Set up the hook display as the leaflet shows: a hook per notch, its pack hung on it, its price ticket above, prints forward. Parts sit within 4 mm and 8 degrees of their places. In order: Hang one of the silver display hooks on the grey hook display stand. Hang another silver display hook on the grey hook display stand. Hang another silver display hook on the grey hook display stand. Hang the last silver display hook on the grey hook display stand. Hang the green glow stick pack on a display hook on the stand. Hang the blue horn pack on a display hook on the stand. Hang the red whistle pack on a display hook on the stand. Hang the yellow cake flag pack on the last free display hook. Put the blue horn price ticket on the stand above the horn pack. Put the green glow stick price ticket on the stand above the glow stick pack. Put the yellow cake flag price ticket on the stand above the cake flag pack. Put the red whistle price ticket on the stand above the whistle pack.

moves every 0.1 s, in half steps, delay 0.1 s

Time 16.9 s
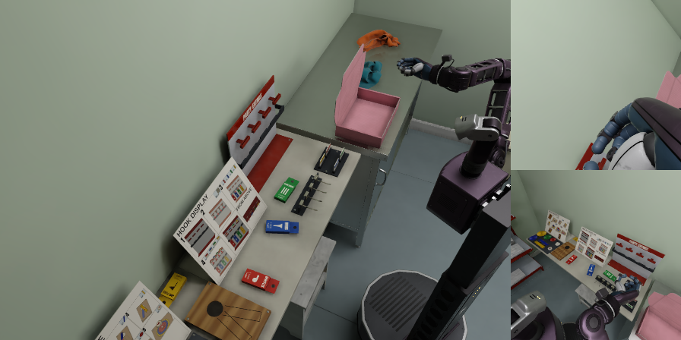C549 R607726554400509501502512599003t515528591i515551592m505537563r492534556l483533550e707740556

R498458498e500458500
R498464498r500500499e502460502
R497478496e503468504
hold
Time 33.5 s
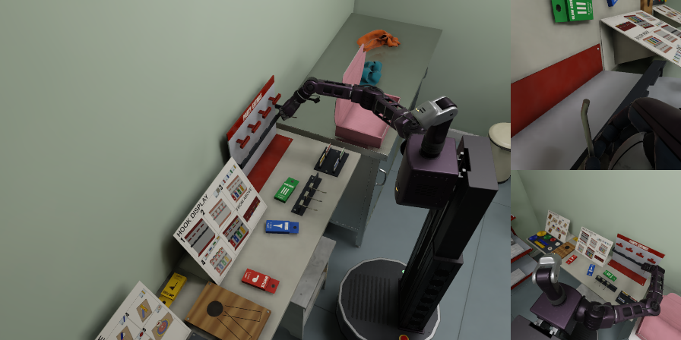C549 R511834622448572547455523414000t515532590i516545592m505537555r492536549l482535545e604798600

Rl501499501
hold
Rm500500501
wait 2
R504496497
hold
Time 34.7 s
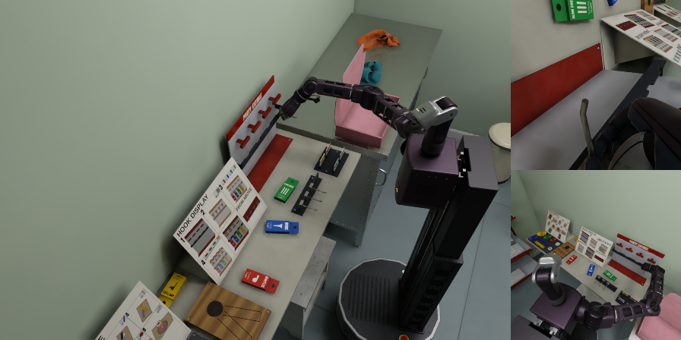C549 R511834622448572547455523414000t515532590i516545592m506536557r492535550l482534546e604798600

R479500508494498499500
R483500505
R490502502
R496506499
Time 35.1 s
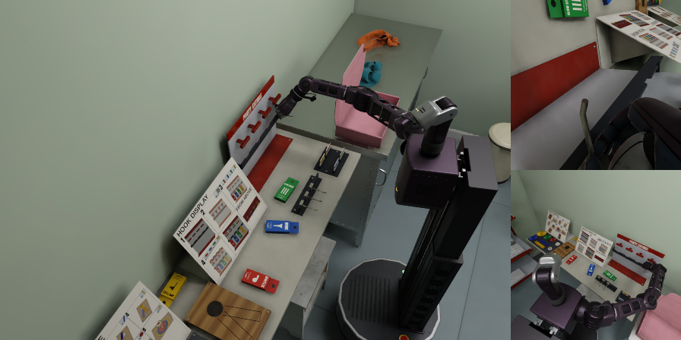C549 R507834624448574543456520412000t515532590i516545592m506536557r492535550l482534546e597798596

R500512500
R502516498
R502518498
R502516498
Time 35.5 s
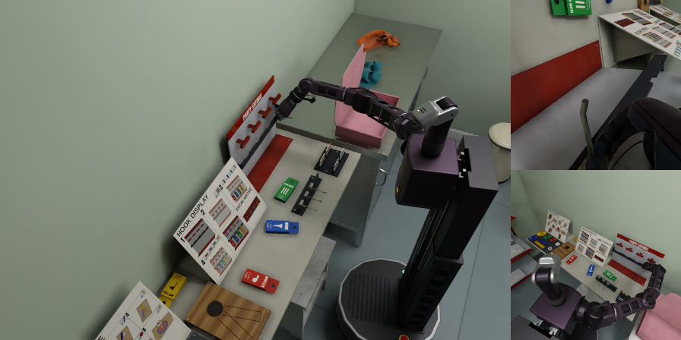C549 R507837624448574543456520413000t515532590i516545592m506536557r492535550l482534546e596799596

R502510498
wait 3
Rt500501500i500498499
Rt501500500i500499500
Rt500498500i500502500
Rt500496500i500504500
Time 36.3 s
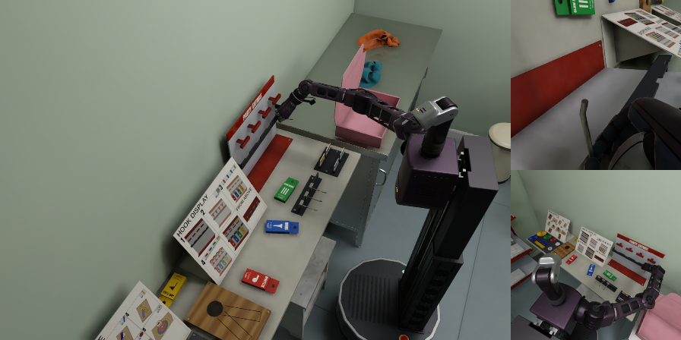C549 R507839624448574543456520413000t515531591i516545592m506536557r492535550l482534546e596800595

hold
hold
hold
hold
R506488491
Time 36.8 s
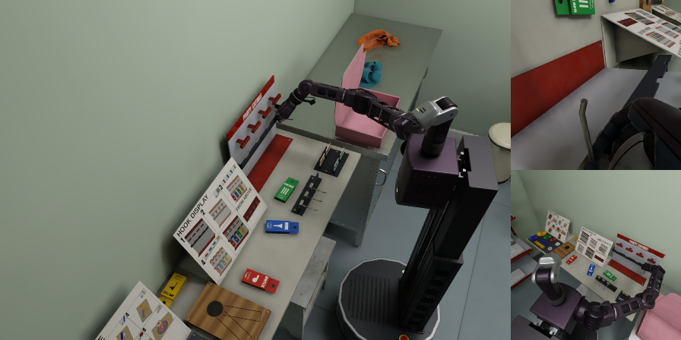C549 R507839624448574543456520413002t515528590i516549592m506537557r492535550l482534546e596800595

R517472482
R534466467t499501500i499502500m500500502r500500502l500500501e557484530
R550472445m500500504r500499503
R561486425m500500504r500499504l500500501
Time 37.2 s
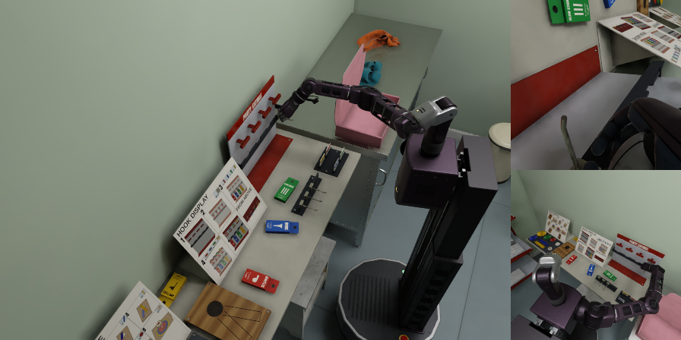C549 R511834620448573544456521413003t515528591i515550592m506536558r492534551l482534546e602798599

R566498412i500500499m500500502l500500501
R563512404m500500502l500500501
R554526402r500500501l500500501
R544540400500498498500l500500501
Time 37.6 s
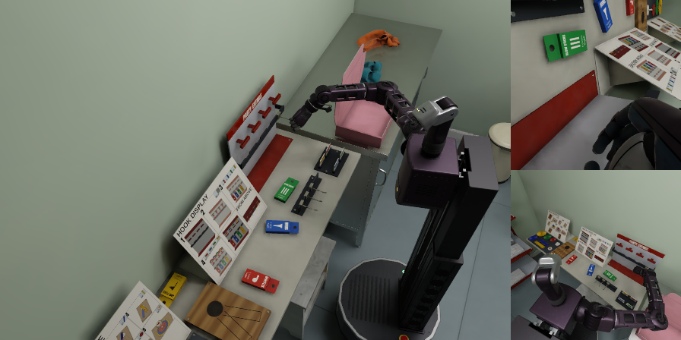C549 R524835602448573544456521413002t514529591i515551592m506536561r492533554l482534548e619796604

R535548399502498498500l500500501
R530552401502500500500l500500501
R530554401502500500500l500500501
R532556400l500499502
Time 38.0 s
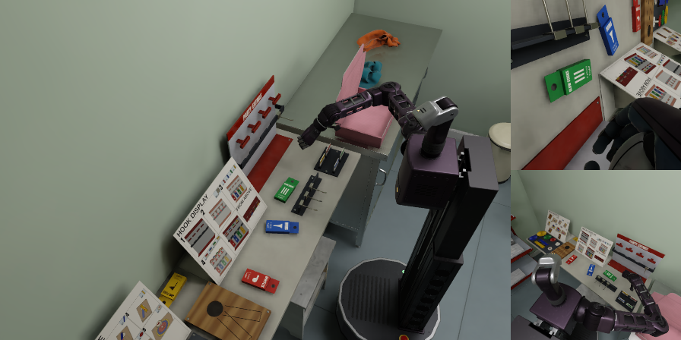C549 R531845582448573545456523413002t514529591i515551591m506536562r492533555l482534549e624797604

R530554402502500500500
R530552402502500500500
R530552402502500500500
R529552407502500500500
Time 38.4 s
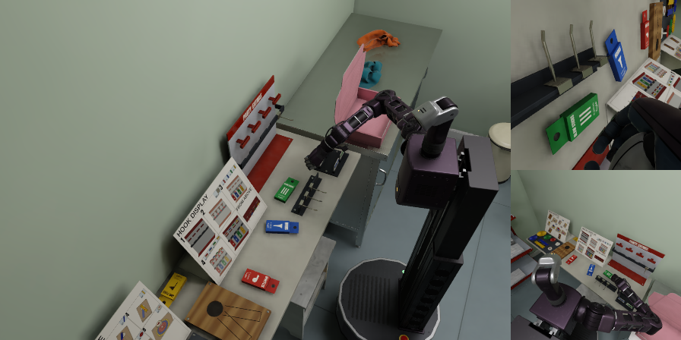C549 R538856562449572546456524414002t514529591i515551591m506536562r492533555l482533550e621806602

R528552411504500499500
R520554427
R509556451e484544472
R500556480
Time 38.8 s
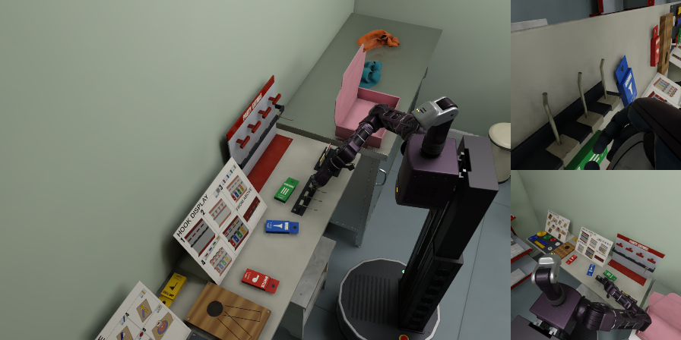C549 R543868545449572548456526414002t514529591i515551591m506536562r492533555l482533550e617820595

R492552500
R491544508
R492532510
R495518505
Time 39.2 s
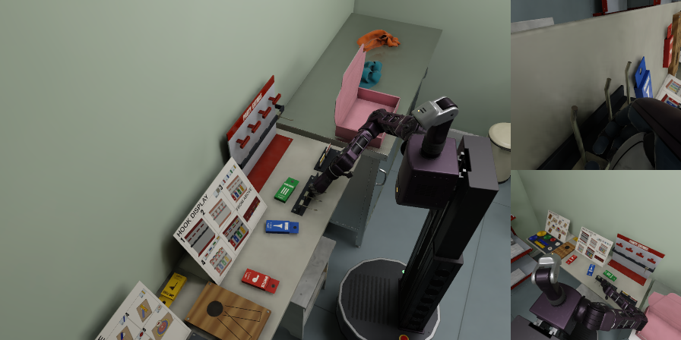C549 R541878546449572548456526414002t514529591i515551591m506536562r492533555l482533550e616824592

hold
R500502498
hold
hold
R496500501500502498500
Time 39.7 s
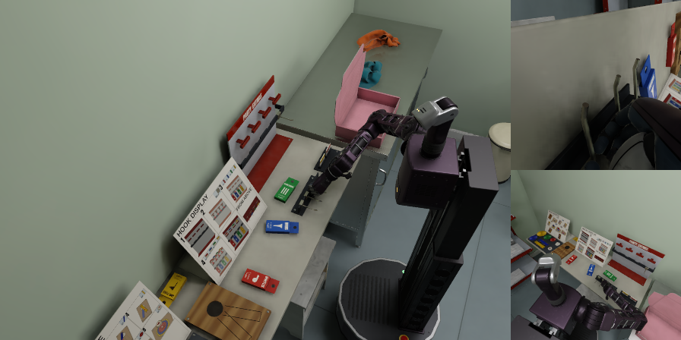C549 R541880546449572547456526414002t514529591i515551591m506536562r492533555l482533550e616825592

R494500503
hold
hold
Rt500504500i500495500
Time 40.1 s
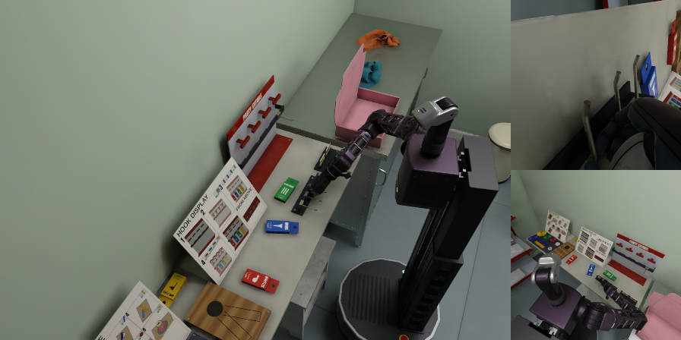C549 R540880547450572548455526414002t514529590i515551591m506536562r492533555l482533550e615825592

hold
Rt500504500i501495500
Rt500503500i501495500
Rt500501499i500498499l501500499
Rt500502498i500497498m500500498r500500498l501500498
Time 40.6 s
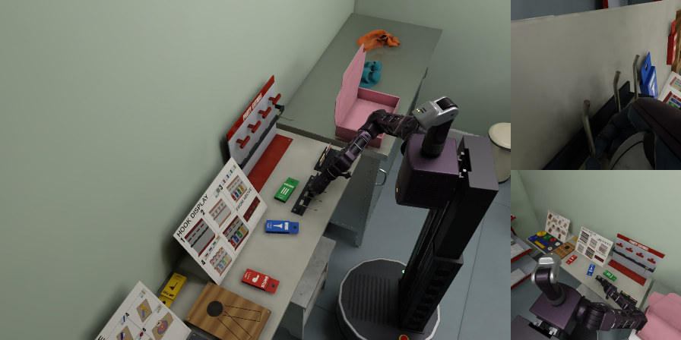C549 R540880547450572548455526414000t515532591i516546592m506536562r492533555l482533550e615825592

Rt500501498i500498498m500500497
Rt500503499i500497499r500500498l500500498
Rm500500497r500501498l500500498
R500496498
R500492498
R500486498
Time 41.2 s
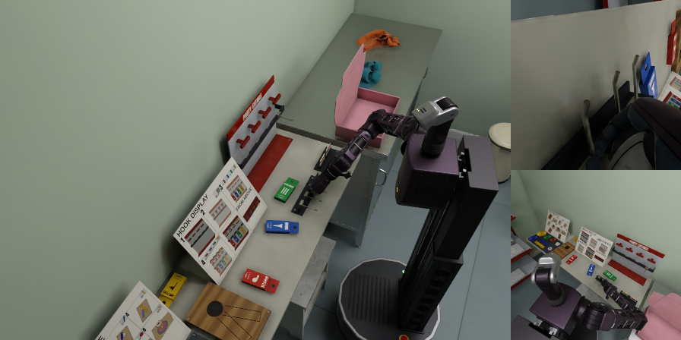C549 R540879547450572548455526414000t515532591i516546592m506536558r492534552l482533547e615825592

R500484498
hold
R500496498
hold
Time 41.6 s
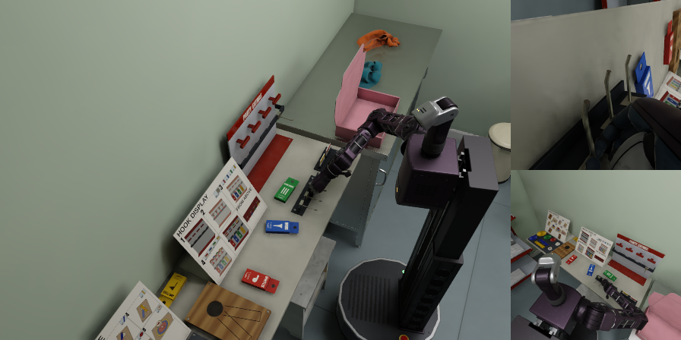C549 R540877547450572548455526414000t515532591i515546592m506536558r492534552l482533547e615824593

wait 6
R500480498
R498458500
R490438512
R479428529
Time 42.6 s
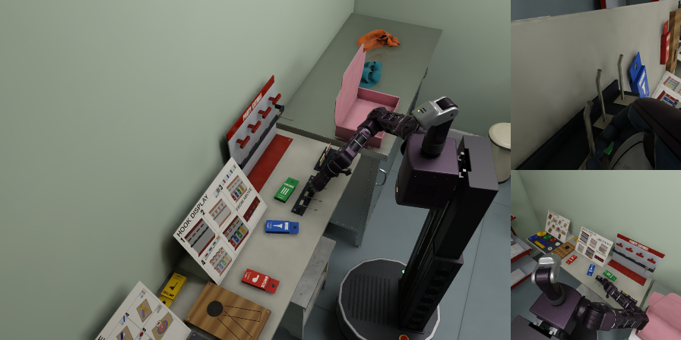C549 R540873547450572548455526414000t514532591i515546592m506536558r492534552l482533547e615822594

R465430552
R455436572
R449440581
R447442582
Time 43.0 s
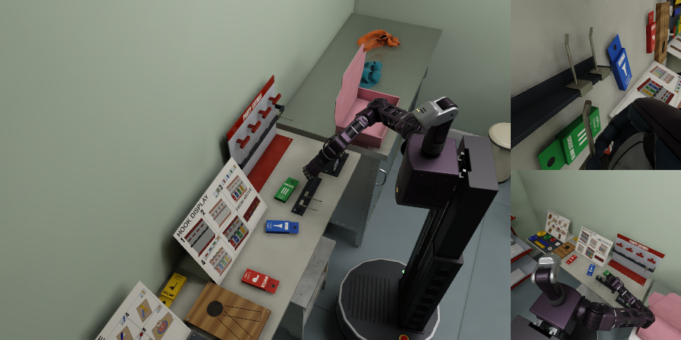C549 R533859557450572548455526414000t514532591i515546592m506536558r492534552l482533547e614812598

R447442582
R449442581498500502500i501497498r499500499l500501499
R449440581i501496498
R449442581t501504498i501496497m500501499r500501499
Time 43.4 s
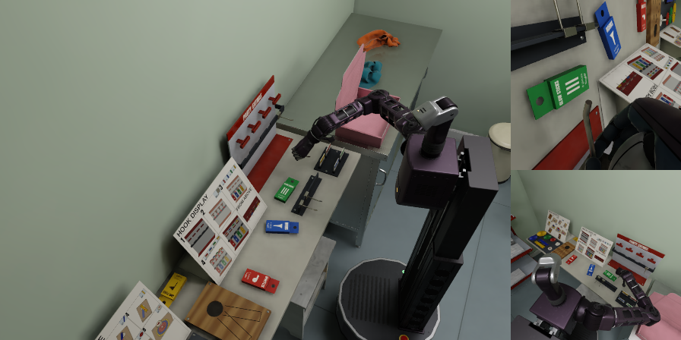C549 R522847574450572547456525414000t514532591i516546592m506536558r492534552l482533547e613803601

R445446576m500501498r500501499l500501499
R446454570r500501498
R444466558l500501499
R445480543m500500499
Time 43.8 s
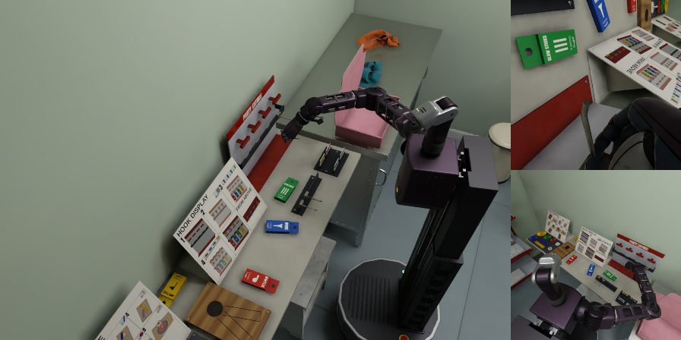C549 R511836591450573547455524414000t515532590i516545592m506537556r492535550l482534545e606799600

R453492530
R463498519
R480500510
hold
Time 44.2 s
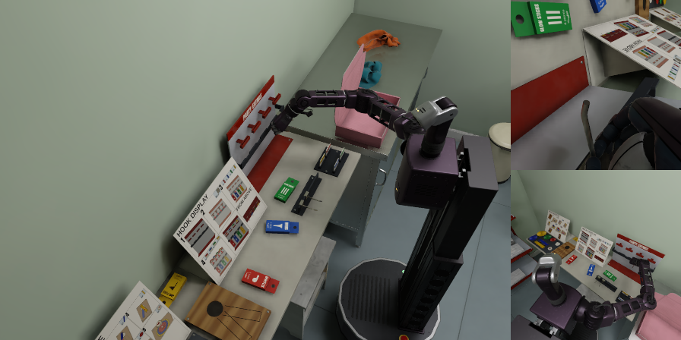C549 R500834599450573547455524414000t515532590i516545592m506537555r492535549l482535545e597799596

Rt500503499i500497499
Rm500500501r500500501l501499500
Rl501499501
Rm500499502
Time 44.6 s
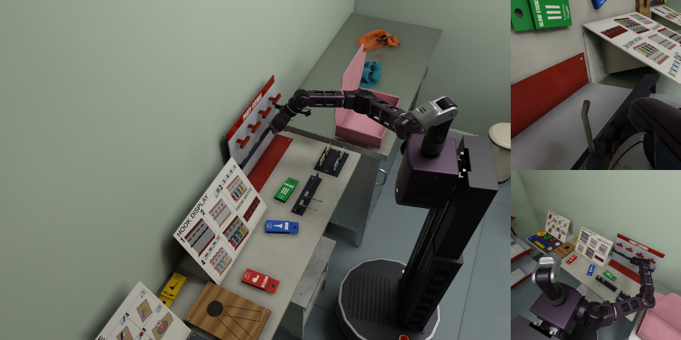C549 R500834599449572547455525414000t515532591i516546592m506537555r492535549l482534545e596799595

hold
hold
hold
R494496501496500503500
R485498507493502507500
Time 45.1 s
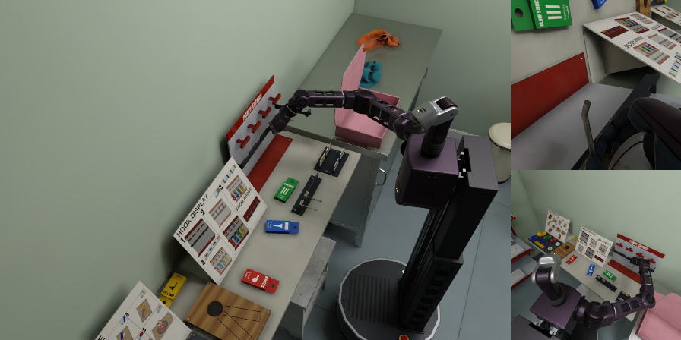C549 R499834599449572547455524414000t514532591i516546592m506536557r492535550l482534546e596799595

R483498507
R485498507496500503500
R491500504
R496508501
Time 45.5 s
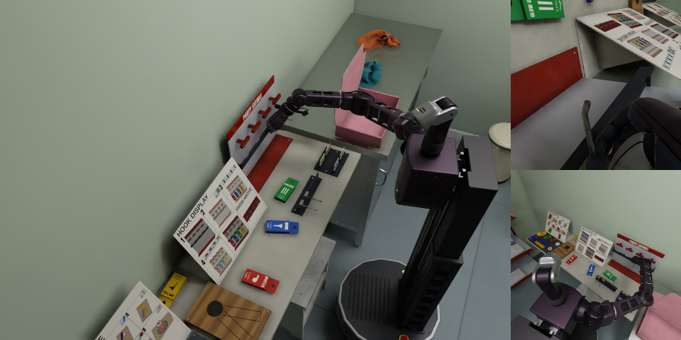C549 R496834601447573544454520413000t514532591i516546592m506536557r492535550l482534546e593800594

R500514498
R502516498
R502516498
R501514496
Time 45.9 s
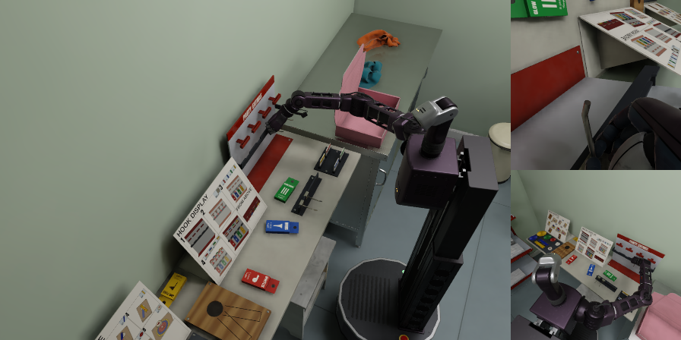C549 R495837602447573544454520413000t514532591i516546592m506536557r492535550l482534546e592801593

R501510496
hold
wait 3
Rt501502499i501497498
Rt500501500i500499500
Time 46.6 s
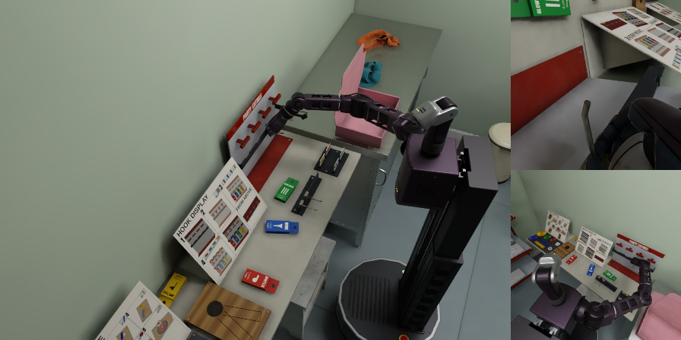C549 R495839602447573544454520413000t514532591i516546592m506536557r492535550l482534546e592802592

Rt500499500i500501500
Rt500497500i500503500
Rt500496500i500504500
hold
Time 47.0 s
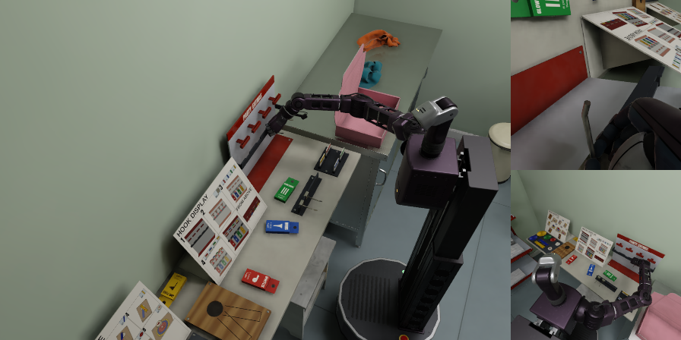C549 R495839602447573544454520413000t515531591i516547592m506536557r492535550l482534546e592802592

Rt500499500i499502500m500500501r500500501l500500501
hold
R503494495
R514480489
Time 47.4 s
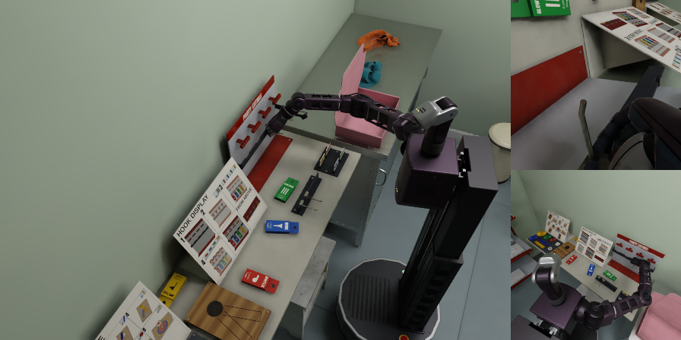C549 R495839602447573544454520413002t515528591i515550592m506536558r492535551l482534546e592802592

R529466480m500500502r500499501l500500501e531482523
R551468470m500500503r500500502l500499502e551480533
R570480462
R586494451500500500500r500500502l501499502
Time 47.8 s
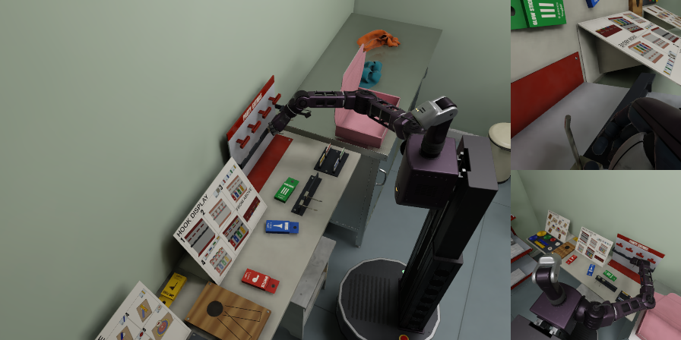C549 R501834598447572545454520413002t515528591i515551592m506536560r492535552l482533547e598799597

R590506440i500500499m499500502
R575522424500500498500
R557536414502500498500r500500501l500500501
R541546408502498498500
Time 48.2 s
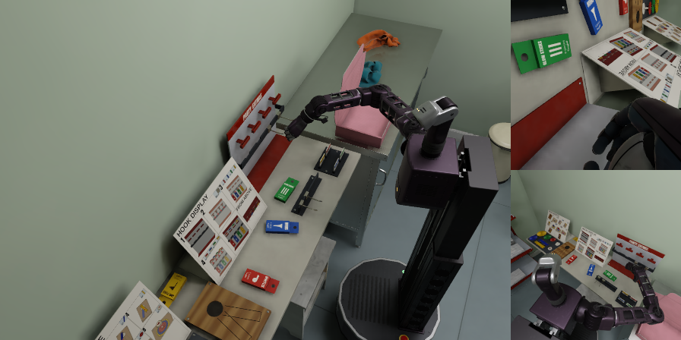C549 R518835587447572545454520414002t515528591i515551592m505536562r492535554l482532549e613798602

R535552406502498498500r500499501
R532554404
R532552404502500498500
R530552404
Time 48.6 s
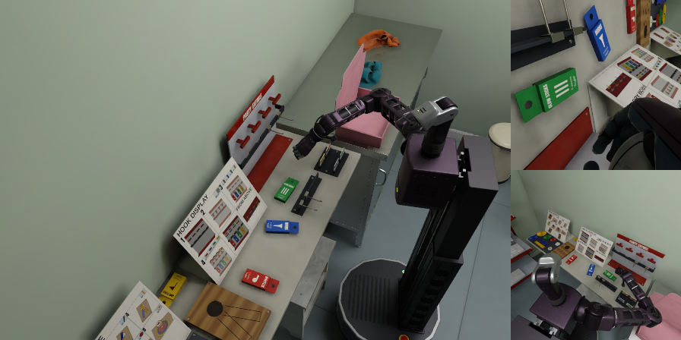C549 R525846568448572546454522414002t515528591i515551591m505536562r492534555l482532550e614804601

R531552406502498498500
R531552406502498498500
R531552408
R530552411504500499500
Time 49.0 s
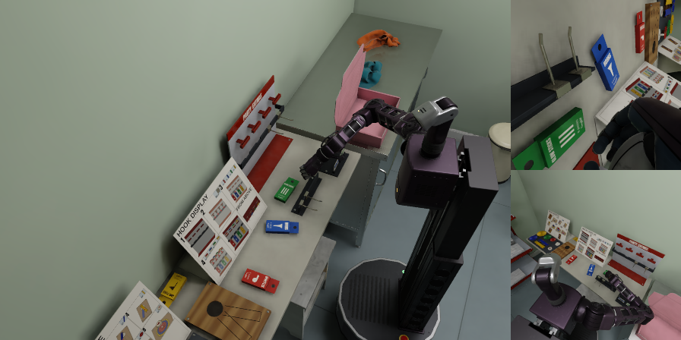C549 R532857549449572546455524414002t515528591i515551591m505536562r492534555l482532550e609815596

R526552422
R516552444e486540468
R504554471e496526478
R495552493500498498500e504518487
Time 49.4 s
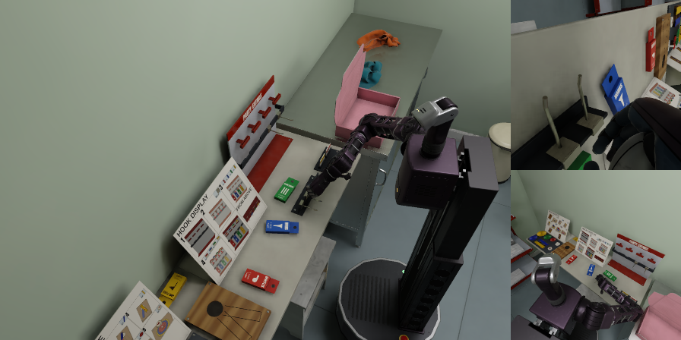C549 R537868533449572548455525414002t515528591i515551591m505536562r492534555l482532550e605826587

R491548506
R490536510
R493524507
R496512503
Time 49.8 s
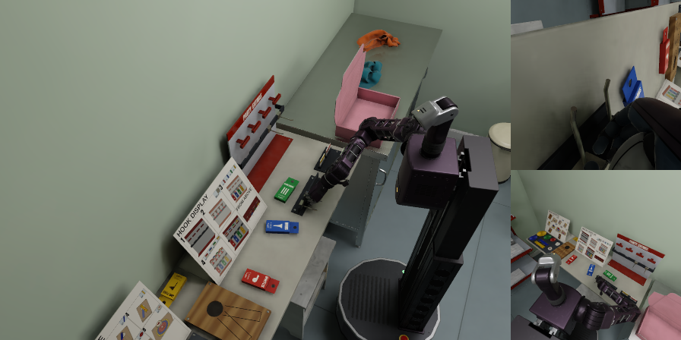C549 R535878534449572547456526414002t515528591i515551591m505536562r492534555l482532550e606829585

hold
hold
hold
R498502500502502500500
R496504501
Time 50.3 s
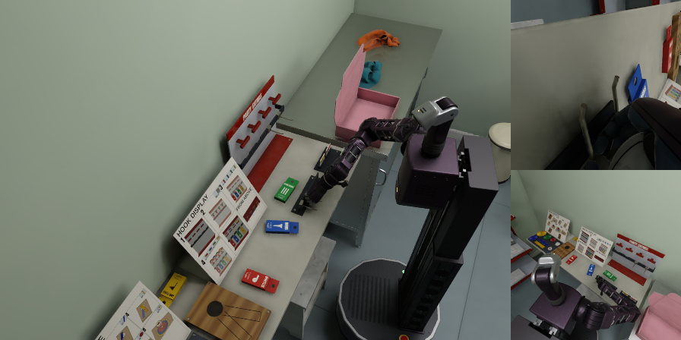C549 R535879534449572547456525414002t515528591i515551591m505536562r492534555l482532550e606830585

R494502501
R496500501500500502500
hold
hold
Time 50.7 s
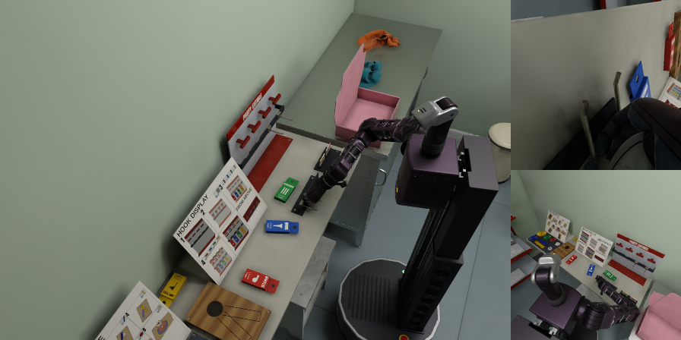C549 R534880535450572548455526414002t515528591i515551591m505536562r492534555l482532550e606830585

hold
Rt500505499i501495500
hold
Rt500504500
Rt500498500i500497500
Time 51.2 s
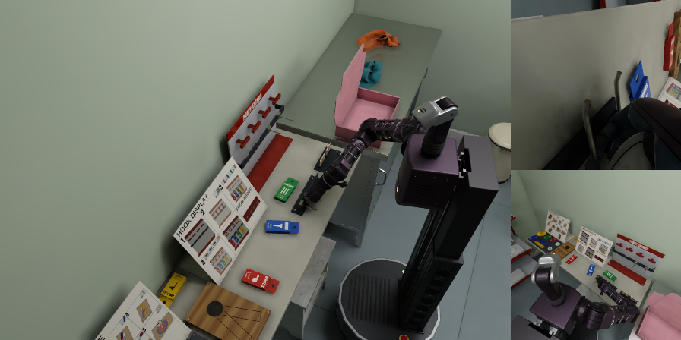C549 R534880535449572548455526414000t515532590i516548592m505536562r492534555l482532550e606830585

Rt500500499i500498499m500500499l500500499
Rt500502498i500497498m500500498r500500498l500500498
Rt500504498m500500497l501500498
Ri500497499r500500497l501500498
R500496498m500500497l501500498
